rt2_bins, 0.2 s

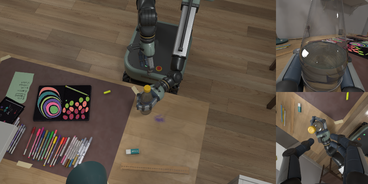R 737 69 279, 25 8 -96, -79 -56 -25, 42, tips 0 -30 145, 12 29 146, -12 29 146. L 843 65 109, 86 -52 2, -52 -86 -2, 0, tips 0 3 140, 12 -3 142, -12 -3 142. Camera 1414 217 1293, -47 -13 -87, -28 96 1

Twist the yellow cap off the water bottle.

0 130 128 119 129 130 128 163 128 128 128 128 128 128 128 128 128 121 125 129 133 114 128 255 128 128 128 128 128 128 128 128 128
